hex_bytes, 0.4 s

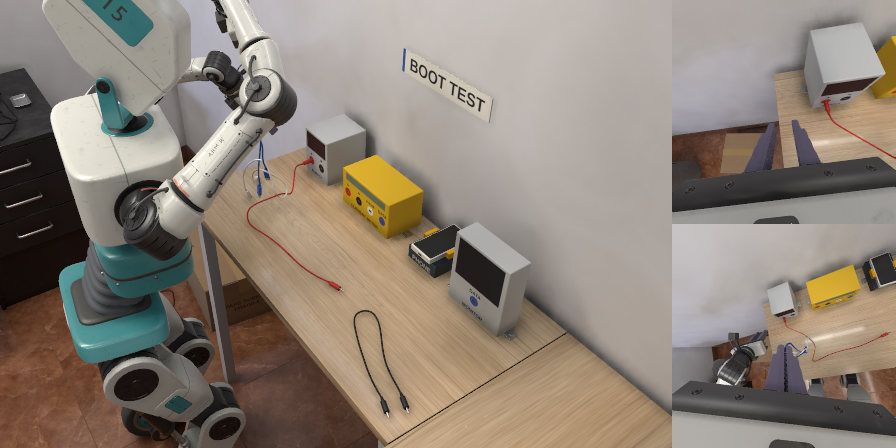R -179 679 1407, 18 91 38, 20 34 -92, 2. L -193 985 1632, 43 86 29, 56 0 -83, 30. Base. Camera 1109, 0 63 77, 100 0 0

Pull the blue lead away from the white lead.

7FC7FD80080080080AFF3800800800800800800C49800800800
